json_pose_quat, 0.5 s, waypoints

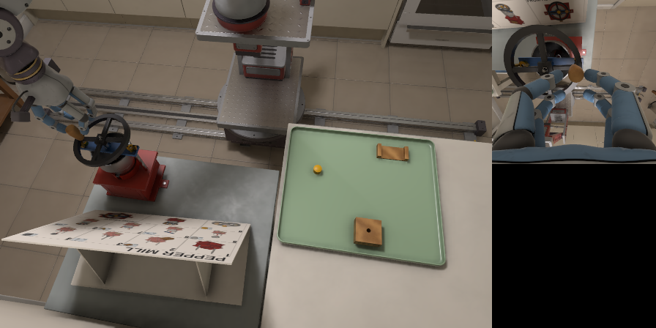R 772 -262 251, 1 4 -100, 3 -100 -4, 31, tips 19 -24 146, 18 23 146, -18 23 147, -18 -23 147. Base. Camera 1119 217 832, -45 -14 -88, -17 98 -7
{"arm": {"position": [0.772, -0.262, 0.251], "rotation": [0.022, -1.000, -0.013, -0.006], "gripper": 0.031, "thumb": [0.019, -0.024, 0.146], "index": [0.018, 0.023, 0.146], "middle": [-0.018, 0.023, 0.147], "ring": [-0.018, -0.023, 0.147]}, "base": [0.000, 0.000, 0.000]}

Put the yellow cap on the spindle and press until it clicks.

{"arm": {"position": [0.761, -0.204, 0.283], "rotation": [0.018, -1.000, -0.012, -0.004], "thumb": [0.019, -0.023, 0.146], "index": [0.018, 0.024, 0.146], "middle": [-0.018, 0.024, 0.147], "ring": [-0.018, -0.024, 0.147]}}
